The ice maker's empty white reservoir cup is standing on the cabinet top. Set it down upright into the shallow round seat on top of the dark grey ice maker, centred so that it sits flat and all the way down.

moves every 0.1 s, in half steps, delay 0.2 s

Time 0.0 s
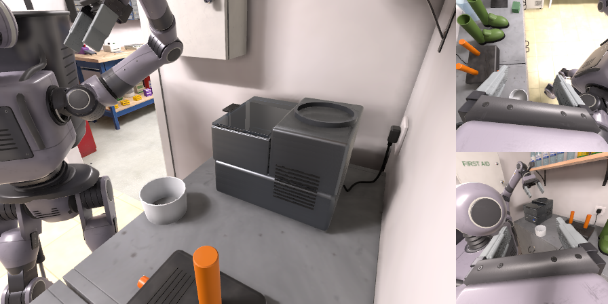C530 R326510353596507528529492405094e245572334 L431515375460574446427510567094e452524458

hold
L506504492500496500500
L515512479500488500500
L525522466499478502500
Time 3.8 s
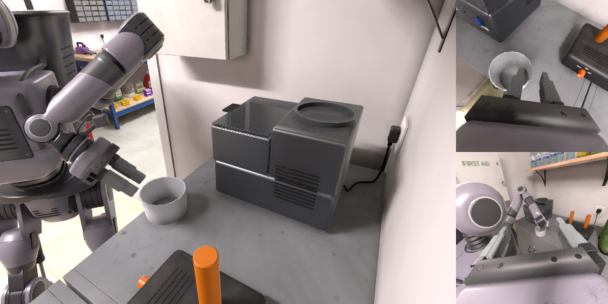C530 R326510353596507528529492405094e245572334 L448589365575566498493505400034e450514409

L500500500
hold
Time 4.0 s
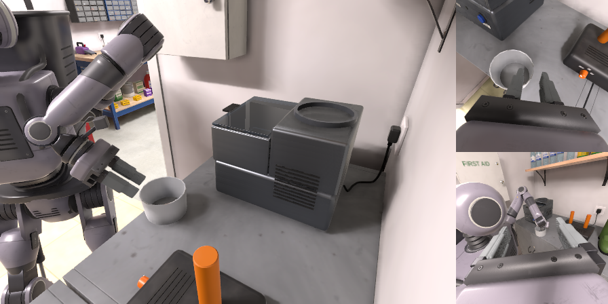C530 R326510353596507528529492405094e245572334 L448589365575566498494505400034e450514409

L510508498
L524518496500500500491
L539536496
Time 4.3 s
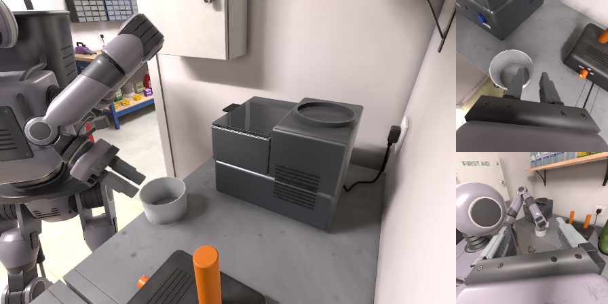C530 R326510353596507528529492405094e245572334 L448590365575566498494505400034e450515409

L548552495
L545556496
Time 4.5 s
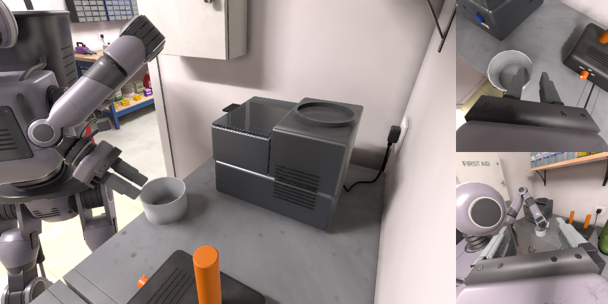C530 R326510353596507528529492405094e245572334 L451592365575566499494505400034e452517410

L532550495500502500493
L521538497
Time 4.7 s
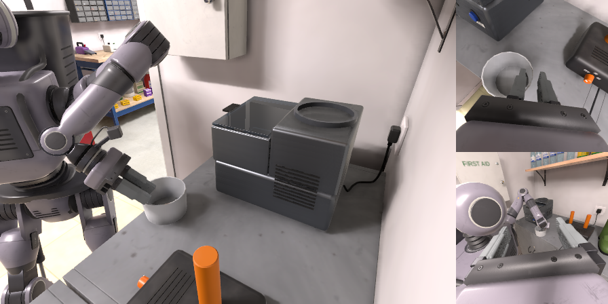C530 R326510353596507528529492405094e245572334 L456598364575566499494505400025e454520409

L514530499
L507520501
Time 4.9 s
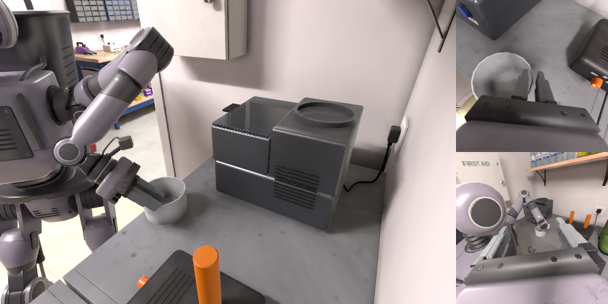C530 R326510353596507528529492405094e245572334 L459603364575566498493505400018e455523408

hold
L500500500
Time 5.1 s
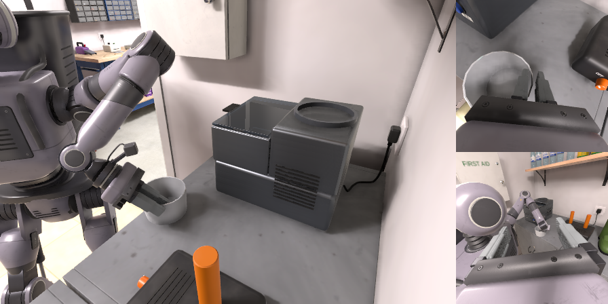C530 R326510353596507528529492405094e245572334 L461606364575566498493505400018e456524407

L500498500500500500492
hold
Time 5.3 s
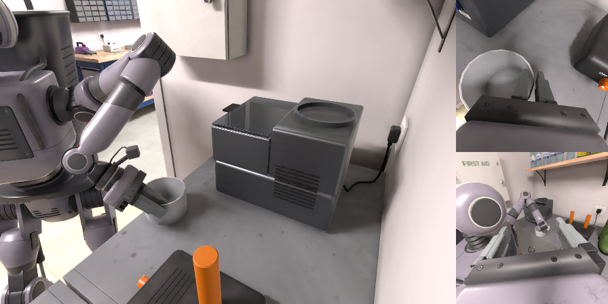C530 R326510353596507528529492405094e245572334 L461606364575566498493505400018e456524407

L500500500500500500492
hold
hold
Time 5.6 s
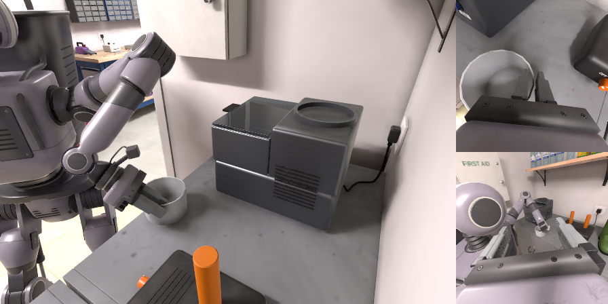C530 R326510353596507528529492405094e245572334 L461606364575566498493505400018e456524408

L500500500500500500495
hold
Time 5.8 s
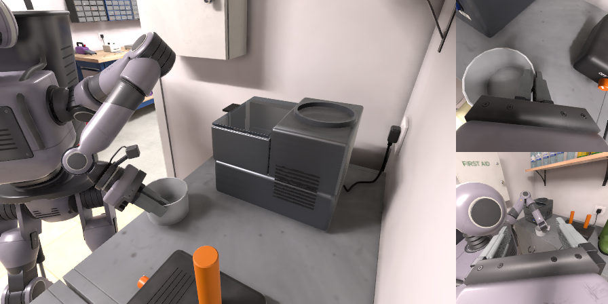C530 R326510353596507528529492405094e245572334 L461606364575566498493505400011e456524408

L500500500500500500496
hold
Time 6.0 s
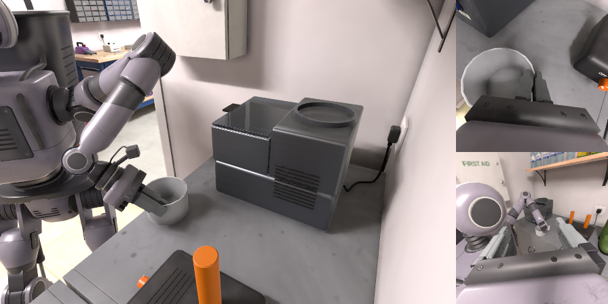C530 R326510353596507528529492405094e245572334 L461606364575566498493505400009e456524408

hold
L500480500
L500454500
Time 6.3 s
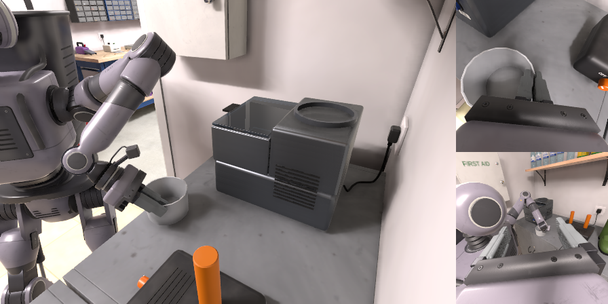C530 R326510353596507528529492405094e245572334 L461606364575566498493505400009e456524408

L500424500500502500500
L503402500501504498500
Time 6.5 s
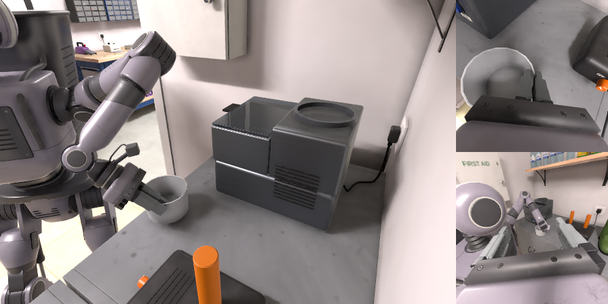C530 R326510353596507528529492405094e245572334 L461602364575566498493505400009e456522411

L506390499501508498500
L508386499501510498500
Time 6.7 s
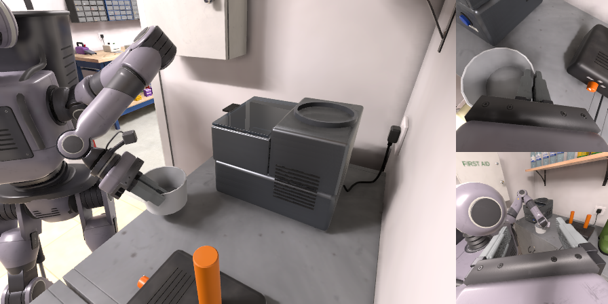C530 R326510353596507528529492405094e245572334 L461592364575566497492505400009e455519417

L512386502500512500500
L517386501500512500500
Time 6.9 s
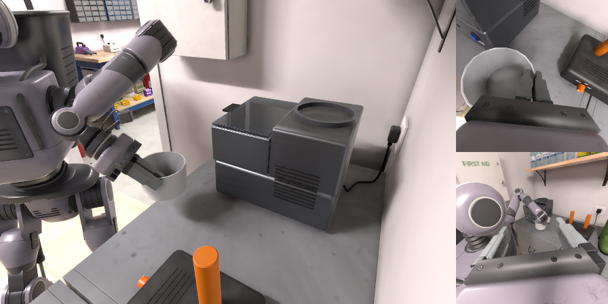C530 R326510353596507528529492405094e245572334 L462580364575566494488505401009e455517425

L524390502501512498500
L533392501500514497500
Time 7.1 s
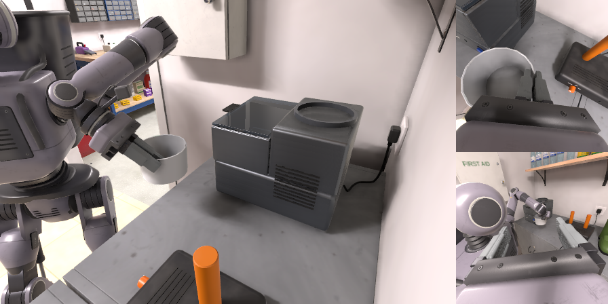C530 R326510353596507528529492405094e245572334 L463568364574566491483505402009e454516432

L544396503500514497500
L556402507500514500500
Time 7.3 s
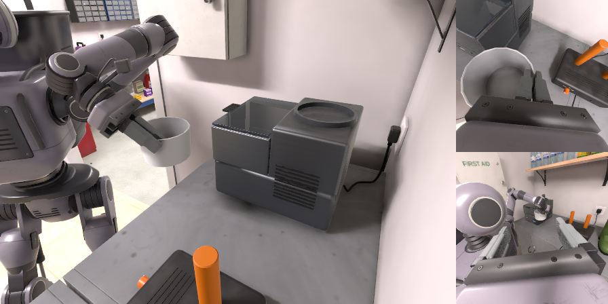C530 R326510353596507528529492405094e245572334 L467556364574566487479505402009e454516438

L572414510501514498500e512528533
L585426510500514497500
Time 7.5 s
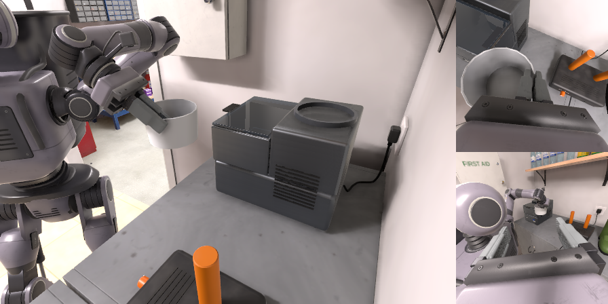C530 R326510353596507528529492405094e245572334 L472546365573566483474505404009e454517443

L596444512500514497500
L602456514501512498500
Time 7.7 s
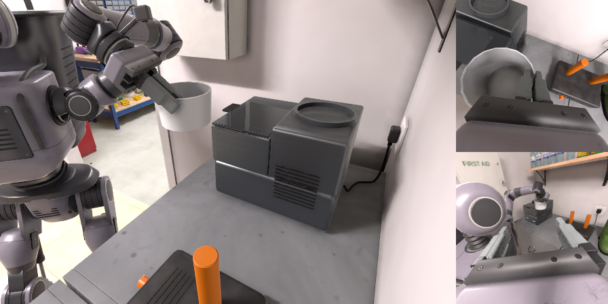C530 R326510353596507528529492405094e245572334 L481538366572566479469505405009e456521445

L604472516501510498500
L598484513501508498500
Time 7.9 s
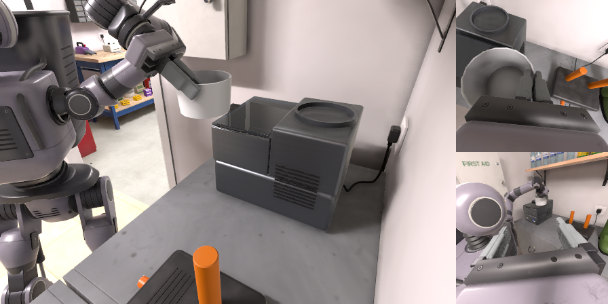C530 R326510353596507528529492405094e245572334 L492533367571566476464505407009e457525447

L575492510500506497500
L548496508
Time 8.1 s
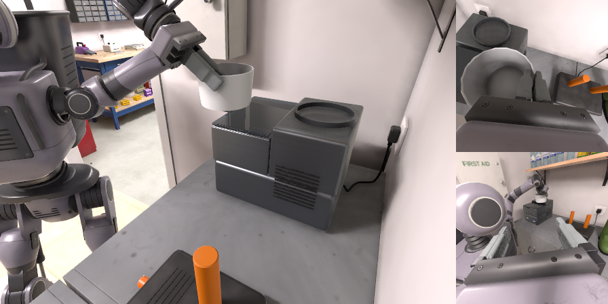C530 R326510353596507528529492405094e245572334 L503531369570566474461505408009e458528448

L523498503
L512500502
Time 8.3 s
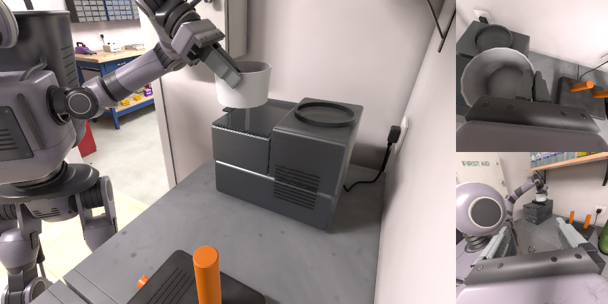C530 R326510353596507528529492405094e245572334 L508531370570566473460505408009e459529448

hold
hold
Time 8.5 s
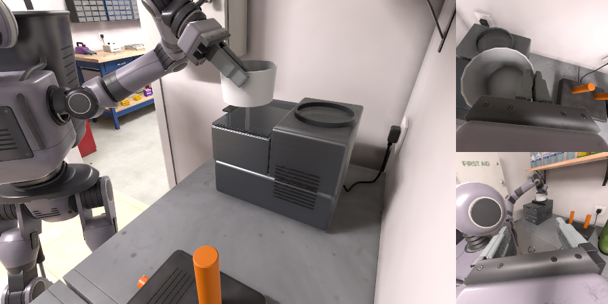C530 R326510353596507528529492405094e245572334 L510531370570566473460505408009e459529448

hold
hold
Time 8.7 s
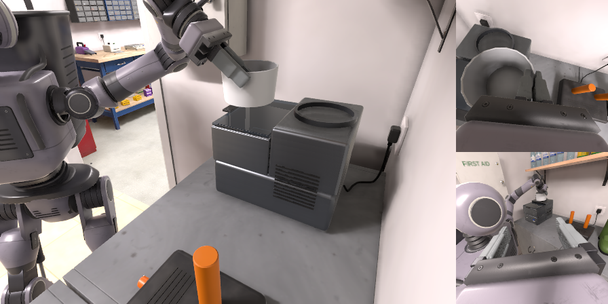C530 R326510353596507528529492405094e245572334 L510531370570566473460505408009e459529448

hold
L519500502
L542500503
L565502507
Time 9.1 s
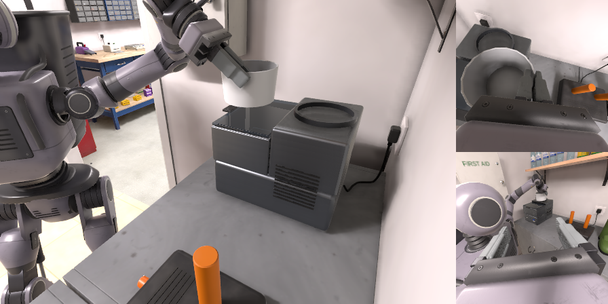C530 R326510353596507528529492405094e245572334 L510531370570566473460505408009e459529448

L579500508499502502500
L586500509
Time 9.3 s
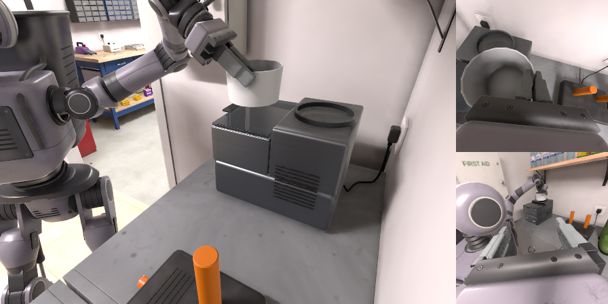C530 R326510353596507528529492405094e245572334 L515531371570566473460505408009e460530446

L586500509
L586500509500498500500
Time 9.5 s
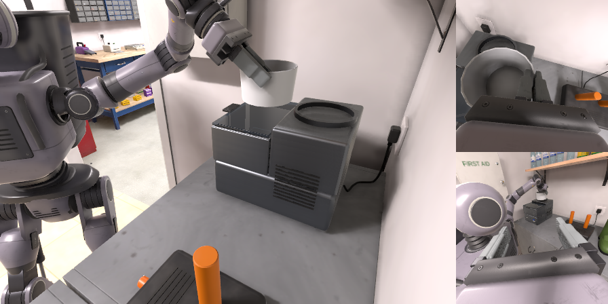C530 R326510353596507528529492405094e245572334 L524531372569567472459504409009e460529444

L588500510
L586500509
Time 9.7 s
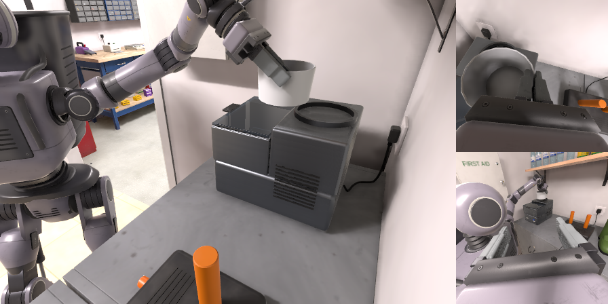C530 R326510353596507528529492405094e245572334 L533532373569567472459504409009e460527441

L582504508498500499500
L566520505
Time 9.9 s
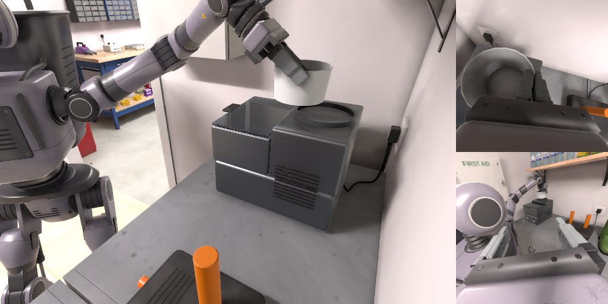C530 R326510353596507528529492405094e245572334 L543532374569567473460504408009e460526435

L544536503500500500500
L524536502
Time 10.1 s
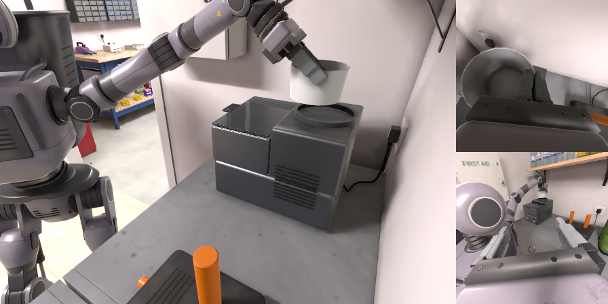C530 R326510353596507528529492404094e245572334 L551533375569567472460503408009e460526429

L507528501
L500522500
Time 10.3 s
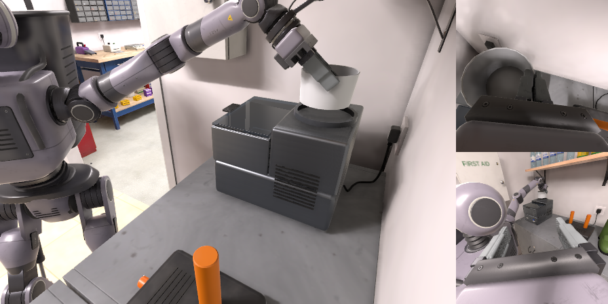C530 R326510353596507528529492404094e245572334 L555537375569567472460503408009e461527427

L498520499
L498522499
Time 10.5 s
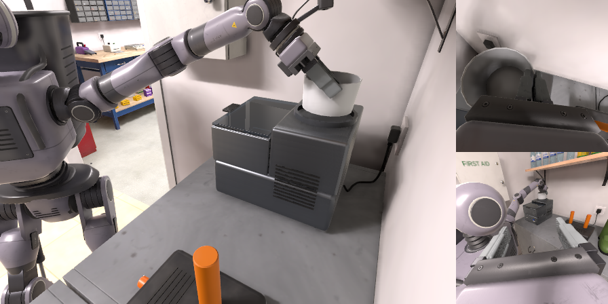C530 R326510353596507528529492405094e245572334 L555540375569567472460503408009e462529429

L500520500
L500512500
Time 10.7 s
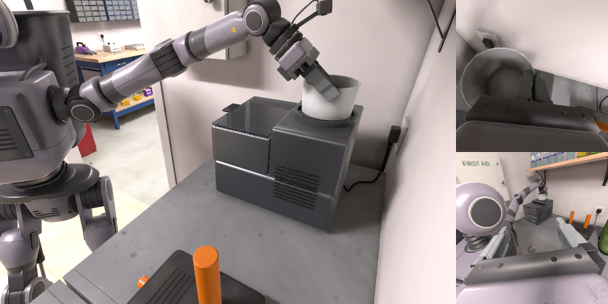C530 R326510353596507528529492405094e245572334 L555542375569567472460503409009e462530430

L500504500
hold
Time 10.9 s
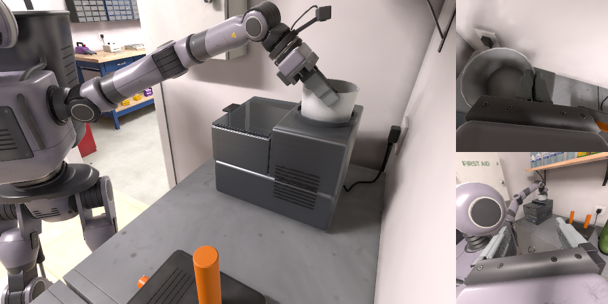C530 R326510353596507528529492405094e245572334 L555544375569567472460503408009e462530431

hold
L500504500499500502524
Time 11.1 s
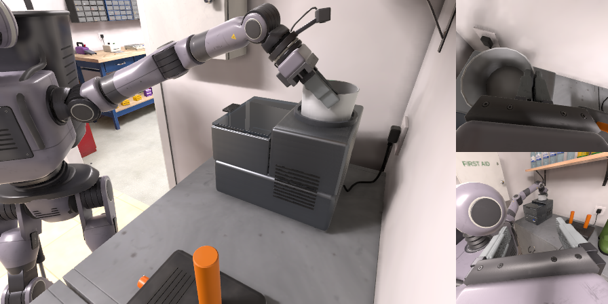C530 R326510353596507528529492405094e245572334 L555544375569567472460503408009e462530431

hold
hold
hold
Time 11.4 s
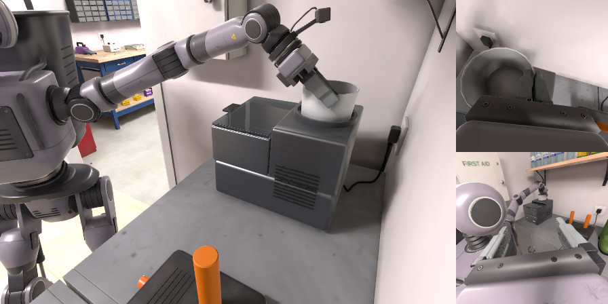C530 R326510353596507528529492405094e245572334 L555544375569567472460502408009e462531431

hold
hold
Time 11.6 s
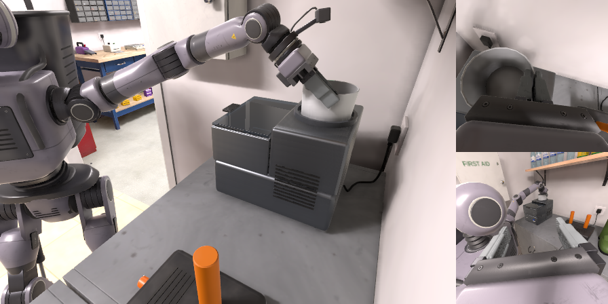C530 R326510353596507528529492405094e245572334 L555544375569567472460502408027e462531431

L496494502
L488482505
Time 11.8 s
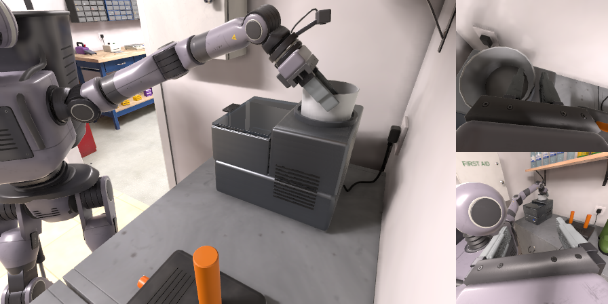C530 R326510353596507528529492405094e245572334 L555545375569567472460502408033e462531431

L474468512
L458458520e497502539
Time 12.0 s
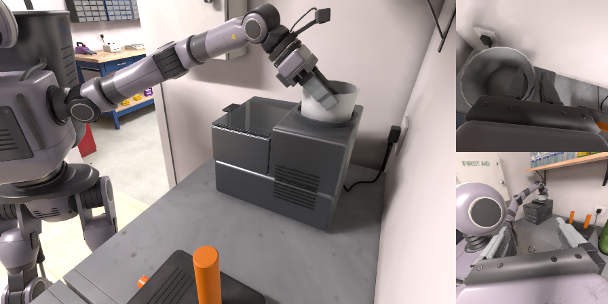C530 R326510353596507528529492405094e245572334 L554543375569567472460502408033e462530432

L443454525500500500540e498512550
L429456532500500500540
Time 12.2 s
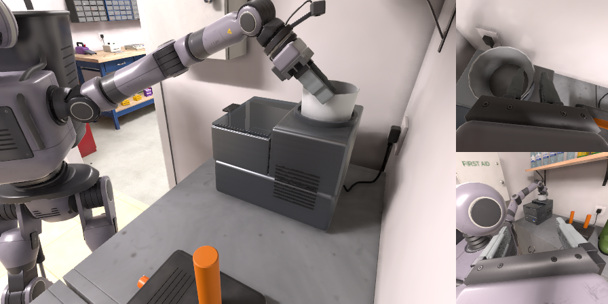C530 R326510353596507528529492405094e245572334 L550539377569567472460502408033e462530436

L422464534502500501540
L424472533502500501540
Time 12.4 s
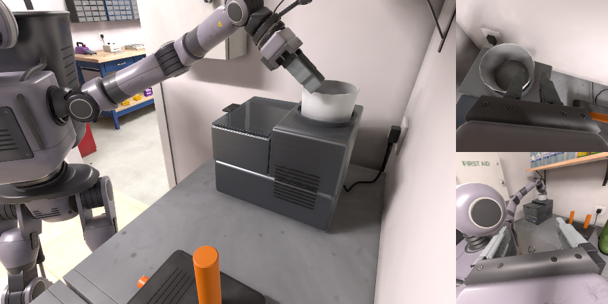C530 R326510353596507528529492405094e245572334 L543534380569567472460502408035e462532442

L436482527502500501528
L454490522
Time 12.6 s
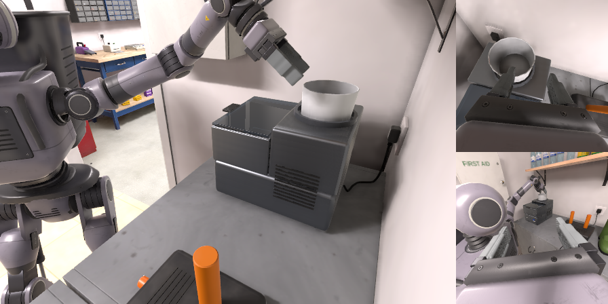C530 R326510353596507528529492405094e245572334 L535531384569567472460503409075e462535447

L471496513
L486498507
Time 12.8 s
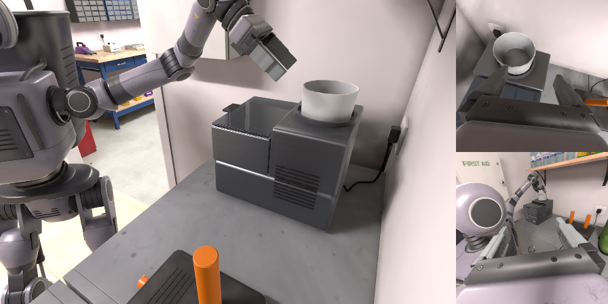C530 R326510353596507528529492405094e245572334 L530529386569567472460503409094e462538450

hold
L500502500
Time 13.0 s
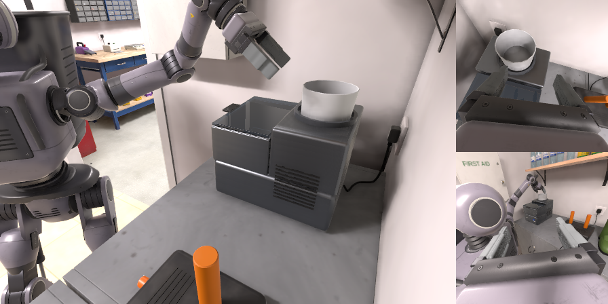C530 R326510353596507528529492405094e245572334 L528529387569567472460503408094e462538450

hold
hold
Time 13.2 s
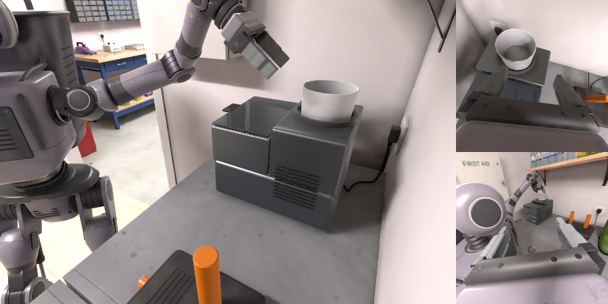C530 R326510353596507528529492405094e245572334 L528529387569567472460503408094e462538450

hold
hold
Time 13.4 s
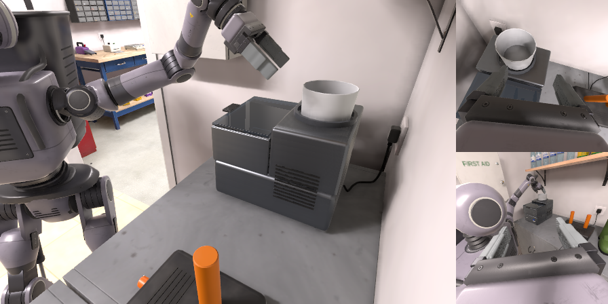C530 R326510353596507528529492405094e245572334 L528529387569567472460503408094e462538450

hold
hold
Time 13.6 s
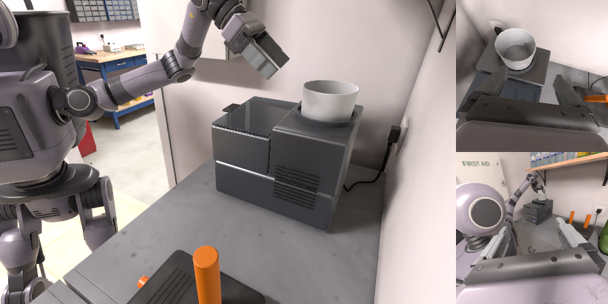C530 R326510353596507528529492405094e245572334 L528529387568567472460503409094e462538450

hold
hold
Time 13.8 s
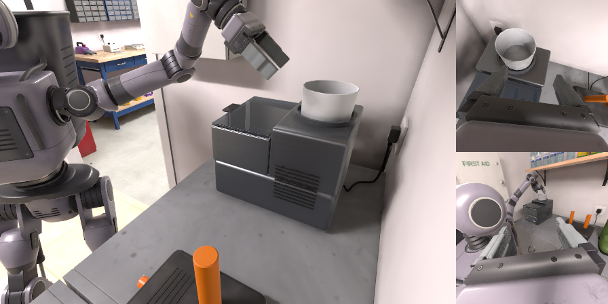C530 R326510353596507528529492405094e245572334 L528529387568567472460503409094e462538450

done
